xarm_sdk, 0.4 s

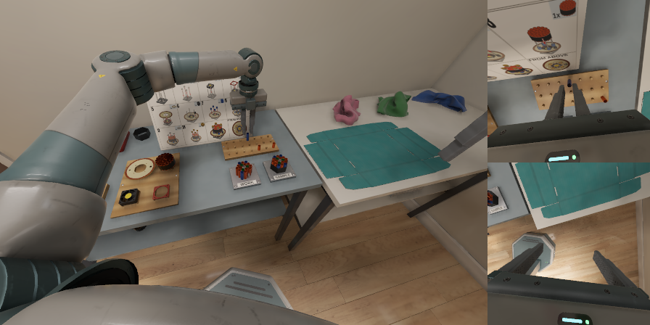R 447 -434 264, 0 0 -100, 0 -100 0, 128. L 688 104 74, -1 0 -100, 41 -91 -1, 20. Base. Head 11 49. Camera 132 13 511, 64 12 -75, 19 -98 0
right.set_servo_cartesian([447.1, -434.2, 264.3, -179.9, 0.1, 0.0])
right.set_gripper_position(850)
left.set_servo_cartesian([687.5, 103.6, 73.7, -179.7, 0.6, 24.1])
left.set_gripper_position(133)
base.move(0.0, 0.0, 0.0)
head.move(10.8, 48.8)

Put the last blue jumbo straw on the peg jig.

right.set_servo_cartesian([446.7, -434.1, 264.5, -179.9, 0.1, 0.0])
left.set_servo_cartesian([694.8, 104.7, 56.8, -179.9, -0.1, 24.1])
base.move(0.1, 0.0, 0.0)
